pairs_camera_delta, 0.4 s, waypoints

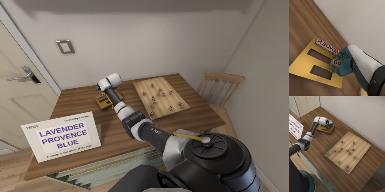R -255 -12 828, -1 71 70, -57 -58 58, 15, tips 16 26 124, 16 68 126, 6 45 64, -10 43 56, -22 42 51. Base. Head -40 42. Camera 1470, 2 -72 -69

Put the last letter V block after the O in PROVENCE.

position x=+17 y=-25 z=-26 rotation rx=+0.0 ry=-1.9 rz=-1.8 grip=+2 thumb thumb_x=-1 thumb_y=-2 thumb_z=+0 index index_x=-1 index_y=+1 index_z=+0 middle middle_x=+0 middle_y=-1 middle_z=+7 ring ring_x=+0 ring_y=-3 ring_z=+6 little little_x=+1 little_y=-3 little_z=+4 | base forward=+0 left=+0 turn_left=+0.0 | head pan=+0.2 tilt=-0.1
